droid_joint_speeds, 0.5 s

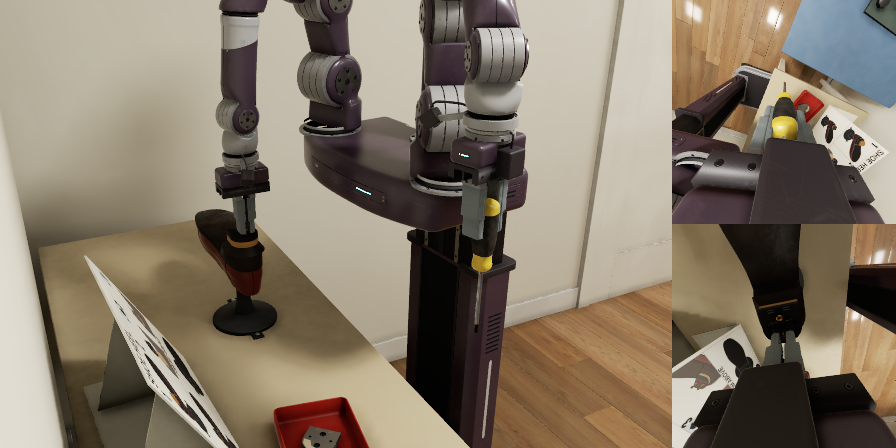R joints -9 5 48 121 2 6 104, 280 -153 239, -1 0 -100, -99 12 1, 8. L joints 60 -15 25 124 0 46 38, 179 397 420, 0 0 -100, 99 14 0, 29. Torso joints 839. Base. Camera 798 1023 795, -48 -78 -40, -85 53 -1

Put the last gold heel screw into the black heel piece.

[0.00, 0.03, 0.02, -0.02, 0.01, -0.03, -0.01, 1.00, 0.00, 0.00, 0.00, 0.00, 0.00, 0.00, 0.00, 1.00, 0.000, 0.000, 0.000, 0.000]
